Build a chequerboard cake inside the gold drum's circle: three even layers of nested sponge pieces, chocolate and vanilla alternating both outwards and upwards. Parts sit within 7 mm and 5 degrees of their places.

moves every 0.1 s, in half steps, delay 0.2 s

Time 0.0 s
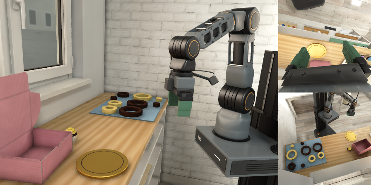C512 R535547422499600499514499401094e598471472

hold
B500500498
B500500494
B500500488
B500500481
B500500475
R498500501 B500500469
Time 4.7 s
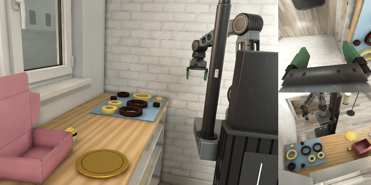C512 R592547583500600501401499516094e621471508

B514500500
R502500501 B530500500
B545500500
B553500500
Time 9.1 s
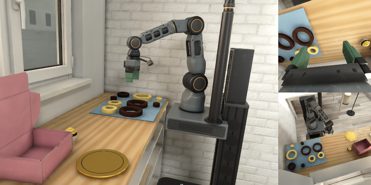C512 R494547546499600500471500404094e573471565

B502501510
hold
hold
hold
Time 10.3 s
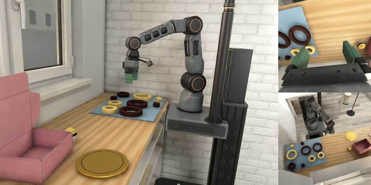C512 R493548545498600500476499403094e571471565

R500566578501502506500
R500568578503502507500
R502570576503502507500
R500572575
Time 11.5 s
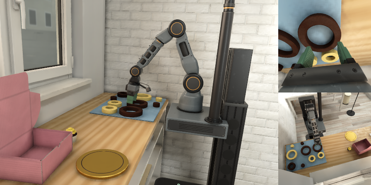C512 R494592591487599503473500404067e551478576

hold
hold
hold
R497510501
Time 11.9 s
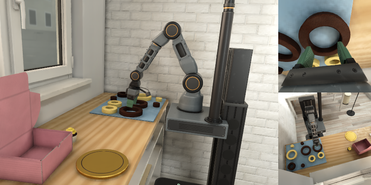C512 R494596593487599504472500404067e549479577

R496520499
R496526499
R497528501
R500532500
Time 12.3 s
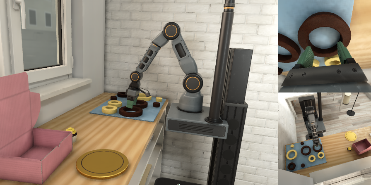C512 R493599593487599504472500404067e546480578

R500534500
R500526500
R500514500500500500510
hold
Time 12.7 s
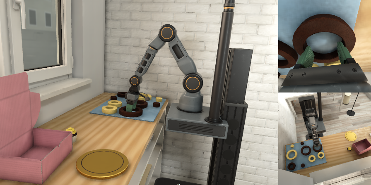C512 R493604593487599504472500404067e542483579

R500502500
hold
R500500500
R500492500
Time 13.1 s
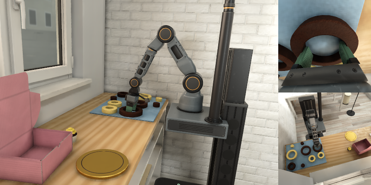C512 R493606593487599504472500404076e540484580

R500482500
R500464500
R500452500
R500458500
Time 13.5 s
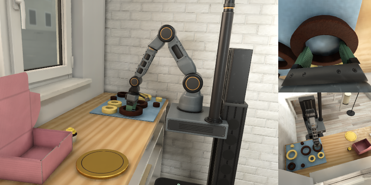C512 R493603593487599504472500404076e543482579

R500472500
R499486502
hold
R500498500
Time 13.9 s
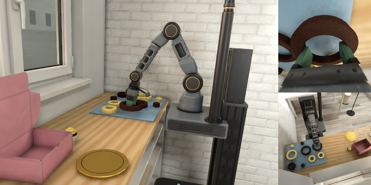C512 R493596593487599504472500404076e548479577

hold
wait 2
R497486479500496500500
R494474455500490500500
R493472425500482500500
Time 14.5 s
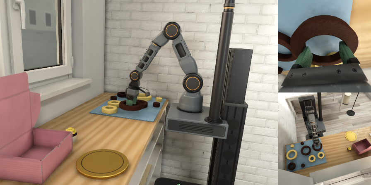C512 R493596593487599504472500404076e548479577

R491480402500478500500
R489486388500474500500
R488490386499474502500
R488492386499474502500
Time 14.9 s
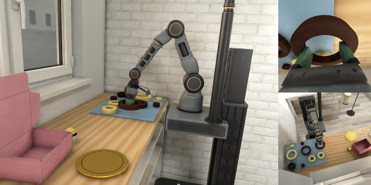C512 R491591576487599502486501401076e552477569

R489494384500474500500
R488494383498474499500
R486496385498474499500
R486496385498474499500
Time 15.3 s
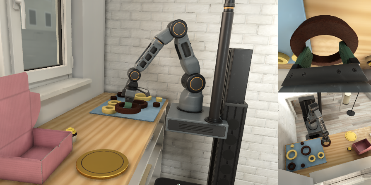C512 R488589551486599500505501400076e551478561

R488496383499472502500
R488494383499474502500
R488494386498474499500
R486496385498474499500
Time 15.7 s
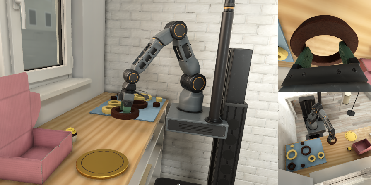C512 R486588530486599498521501402076e548480554

R488496383500474500500
R488496383499474502500
R488496383497472501500
R486496385498472499500
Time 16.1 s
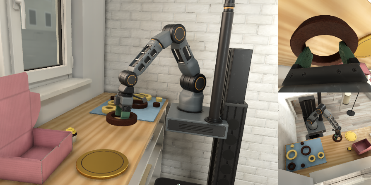C512 R483587503487599495541501409076e544486540

R486496385500474500500
R488498383499474502500
R488500383497474501500
R487504387498476499500
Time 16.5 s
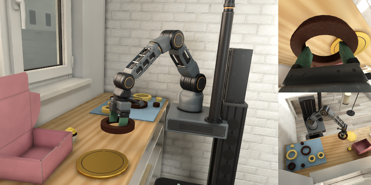C512 R480586481489599493556501417076e541493532

R487510397500476500500
R492518422499482502500
R495520451497488501500
R496514478
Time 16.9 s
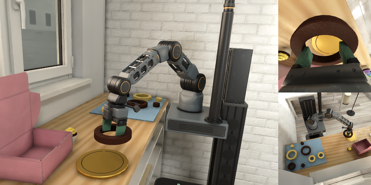C512 R478588456490599491572501430076e537510517

hold
hold
hold
hold
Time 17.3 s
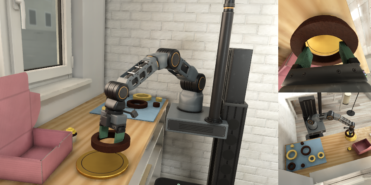C512 R477590451491599490574500433076e536514516

hold
R499498502
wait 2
R500498500
hold
R498502499
R492514490
R482530480
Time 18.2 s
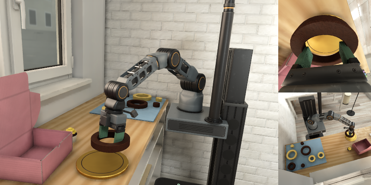C512 R477590451491599489574500433076e536513516

R471550468
R465560462
R474558470
R483544482
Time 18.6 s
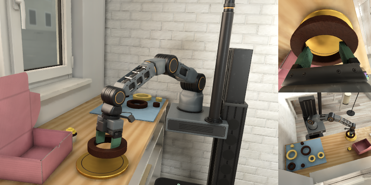C512 R472598446491599490574500433076e532530511

R491524492
R497512498
hold
hold
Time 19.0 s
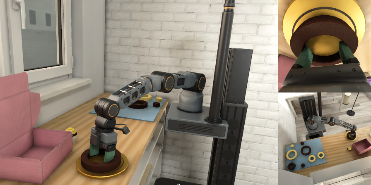C512 R469605443491599489574500433076e530542510

hold
R502506501503500499490
hold
hold
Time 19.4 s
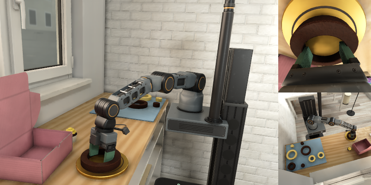C512 R469605443490599489574500433076e530542510

R500504500500500500496
hold
hold
hold
hold
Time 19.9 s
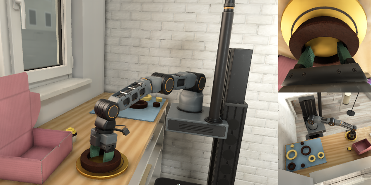C512 R469606443491599490574500433066e530543509

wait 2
R500476500
R499454504
R497448529500506500500
R496460560500512500460
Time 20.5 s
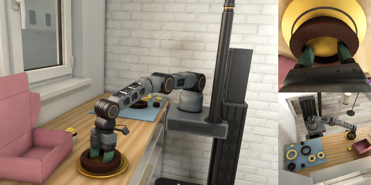C512 R469605443491599490574500433066e530542510

R494472588500518500460
R491482605500520500460
R490490614500522500500
R492494615501522498460
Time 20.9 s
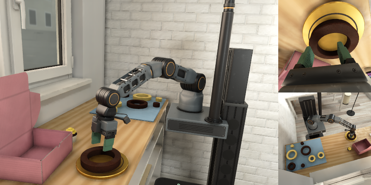C512 R468596454489599490569500427066e531522515

R492496615501522498460
R490498614501522498462
R490498614503524499500
R491498613503524499500
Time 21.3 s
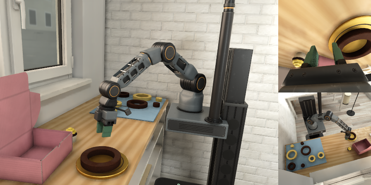C512 R466594481488599492555500416032e531503530

R491498613500522500500
R491498613500522500500
R490496614500522500500
R491496613503522499500
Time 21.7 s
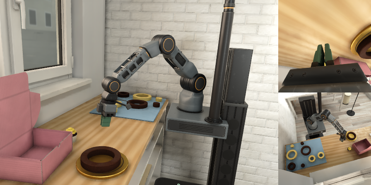C512 R464594505487599494540499408006e532495541

R491498613503522499500
R490498611500524500500
R489498613500524500500
R489498613500522500500
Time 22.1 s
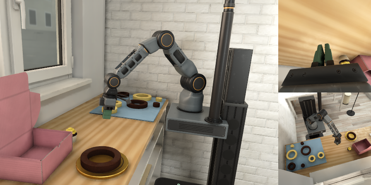C512 R463593528486599497524500403006e532491552

R491498613501522498500
R491498613501522498500
R490498611502522501500
R489498613502522501500
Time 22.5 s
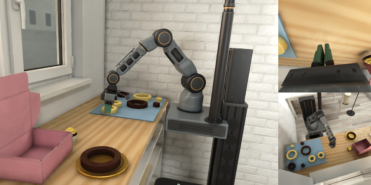C512 R461593552486599498508500400006e532489562

R489500613500522500500
R490502611500524500500
R489506609502522501500
R492512601503520499500
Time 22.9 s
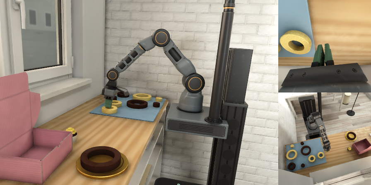C512 R459593576486599500491499400006e531490572

R493518578500516500500
R495522550500510500500
R499516523
R500506507
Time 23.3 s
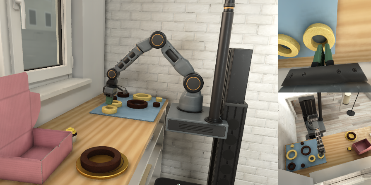C512 R457596595486599502478499402006e528494580

hold
hold
hold
R500500500500502500500
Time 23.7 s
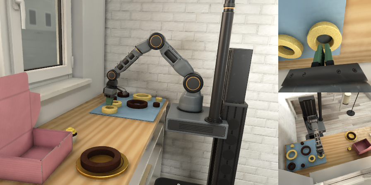C512 R457597597486599503478500403006e528494580

R501508498
R504522498
R507534497
R504538498
R503534499
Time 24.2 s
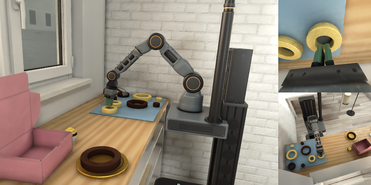C512 R458600597486599503477500403006e526496581

R500520500
R500510500500500500513
hold
hold
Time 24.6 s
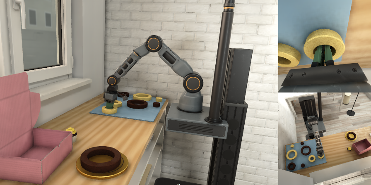C512 R458606597486599503477500403006e524498581

hold
hold
hold
R500496500
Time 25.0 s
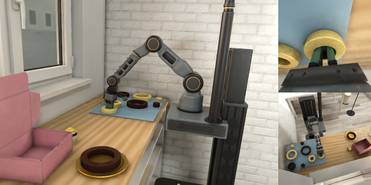C512 R458606597486599503477500403017e524498581

R500488500
R500474500
R500458500
R500454500
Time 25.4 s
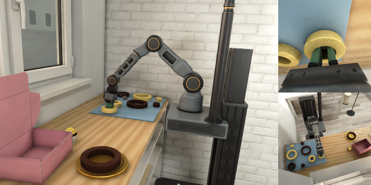C512 R458603597486599503477500403018e525497581

R500462500
R500478500
R500490500
hold
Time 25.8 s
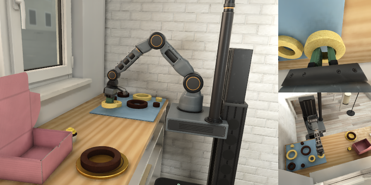C512 R458596597486599503477500403018e529493580

hold
R502488479500496500500
R503476456500490500500
R506474424500484500500
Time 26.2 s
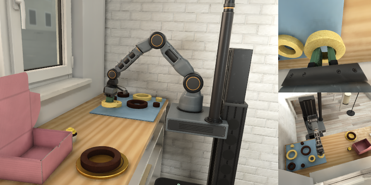C512 R458595595487599503478500403018e529493579

R509484402500480500500
R509492387500478500500
R510494386500478500500
R510498386500476500500
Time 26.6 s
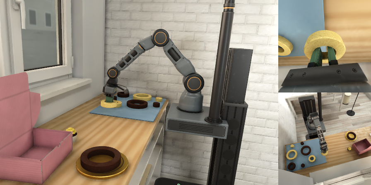C512 R460591576486599502491500400018e532489571

R510500386500476500500
R508500385500478500500
R508500385498478499500
R510500386498476499500
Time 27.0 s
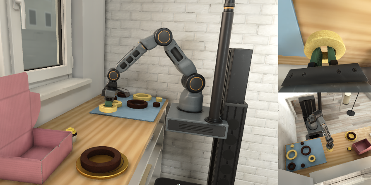C512 R461591555486599500506501400018e533488563

R510500386500476500500
R510500386499478502500
R508500385497478501500
R508502385498476499500
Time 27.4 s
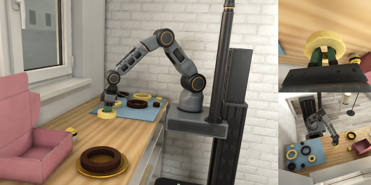C512 R463591527486599497524501403018e533490550

R508500385500476500500
R510502386500478500500
R510500386500478500500
R510500386498478499500
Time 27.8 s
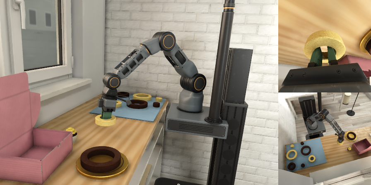C512 R465591503487599495540501408018e533495539

R508500385497476501500
R508502385499476502500
R510502386500476500500
R509504387500478500500
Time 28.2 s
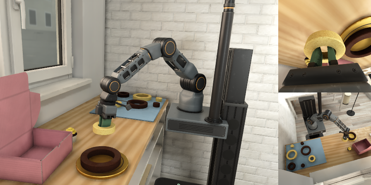C512 R466591478488599493555501417018e532504528

R509506387498478499500
R508510392498478499500
R506514398499480502500
R504518423499484502500
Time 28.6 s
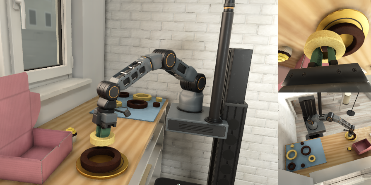C512 R468593455490599491568500427018e531520516

R502522451499490502500
R500514476
hold
hold
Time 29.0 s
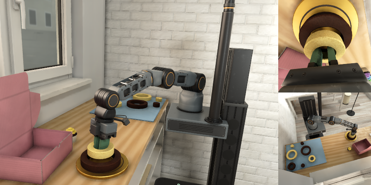C512 R469597443490599491574501433018e531538510

R499498502498500499500
hold
hold
R501502503
